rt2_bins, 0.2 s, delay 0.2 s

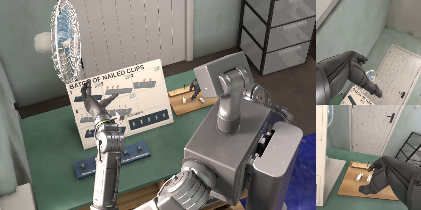R 412 -467 98, 40 26 -88, 55 -83 0, 30, tips 12 10 105, 12 68 106, 5 36 62, -9 34 56, -18 33 50. L 482 36 526, 28 -96 -5, -89 -24 -38, 81, tips 13 10 103, 18 -89 104, 3 -89 105, -11 -90 102, -24 -88 86. Base. Camera -256 835 1550, 38 -58 -72, -86 -51 -4

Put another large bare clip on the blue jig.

0 130 125 109 128 128 127 159 128 128 128 128 128 128 128 128 128 128 128 128 128 128 128 128 128 128 128 128 128 0 128 128 128 128 128 128 128 128 128 128 128 128 128 128 128 128 128 128
